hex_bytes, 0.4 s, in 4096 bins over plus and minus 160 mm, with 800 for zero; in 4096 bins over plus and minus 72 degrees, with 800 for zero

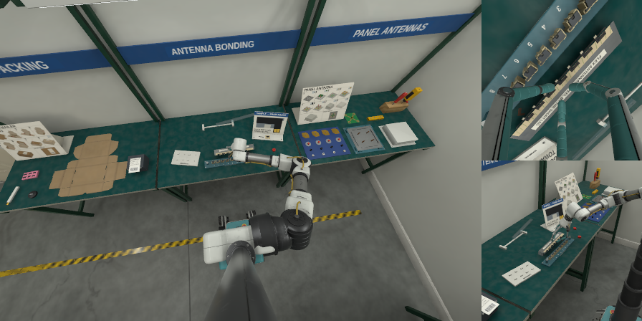R -52 1106 591, -15 92 36, -35 -39 85, 30, tips 0 -22 199, 19 11 200, -19 11 200. Base. Camera 1161, 0 91 41, 100 0 0

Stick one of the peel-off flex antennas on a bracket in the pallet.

7F97E6889800800800D36800800800800800800800800800800800800
